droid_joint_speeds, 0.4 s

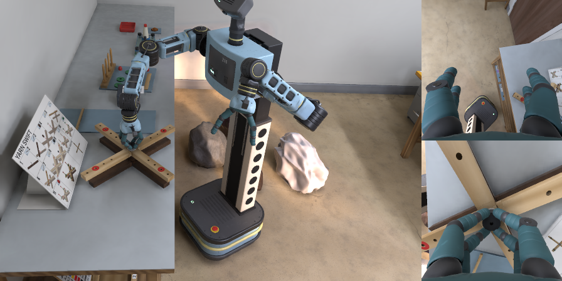R joints 87 7 -105 59 -85 75 -117, 549 -24 107, 0 0 -100, 98 -18 0, 4, tips 19 -10 129, 19 10 130, -19 10 130, -19 -10 130. L joints 130 91 -89 115 -97 109 -23, 402 471 435, 42 24 -88, 73 -67 16, 112, tips 19 66 131, 19 -66 131, -19 -66 131, -19 66 131. Torso joints 756. Base. Camera 1076 1238 1196, -48 -63 -61, -83 56 7

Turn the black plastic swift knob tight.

[0.05, -0.01, -0.09, 0.01, 0.08, -0.05, 1.96, 1.00, 0.000, 0.000, 0.000, 0.000, 0.000, 0.000, 0.000, 0.000, 0.000, 0.000, 0.000, 0.000, 0.00, 0.00, 0.00, 0.00, 0.00, 0.00, 0.00, 0.00, 0.000, 0.000, 0.000, 0.000, 0.000, 0.000, 0.000, 0.000, 0.000, 0.000, 0.000, 0.000, 0.000, 0.000, 0.000, 0.000]
